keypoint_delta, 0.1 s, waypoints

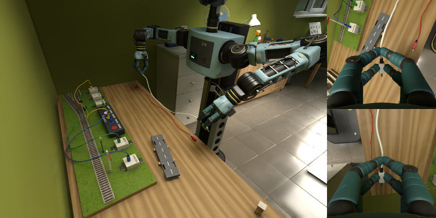R -135 428 1101, -1 99 -12, -89 -7 -44, 0, tips 19 -3 131, 19 6 132, -19 11 130, -19 -10 130. L 177 428 570, -63 78 0, 55 45 70, 0, tips 19 3 131, 19 -6 132, -19 -10 131, -19 11 131. Base. Camera 605, 2 55 84, 100 -3 0

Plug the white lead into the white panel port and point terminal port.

R487486515499490450498487453t500530477i500455459m500459466r500542466 L506503505450453483462452477t500469477i500544459m500543463r500457464 B500500500
